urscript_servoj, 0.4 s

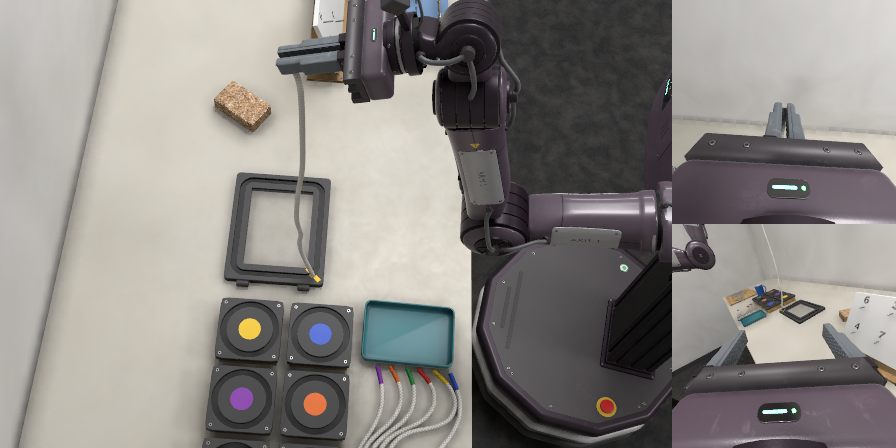R joints 40 82 -62 98 -8 55 -110, 504 -248 221, 30 94 -15, 93 -32 -17, 110. L joints 74 9 1 94 -23 -96 -154, 660 283 646, 93 19 -31, 20 -98 0, 6. Torso joints 753. Camera 477 867 1467, 8 -43 -90, -97 -26 3
servoj([0.7018, 1.4308, -1.0890, 1.7165, -0.1467, 0.9557, -1.9166]) # right
rq_move(0) # right
servoj([1.2925, 0.1504, 0.0141, 1.6337, -0.4072, -1.6754, -2.6924]) # left
rq_move(241) # left
set_torso([0.753])

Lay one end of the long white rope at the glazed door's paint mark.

servoj([1.2819, 0.1560, 0.0097, 1.6307, -0.4080, -1.6602, -2.6854]) # left
rq_move(255) # left
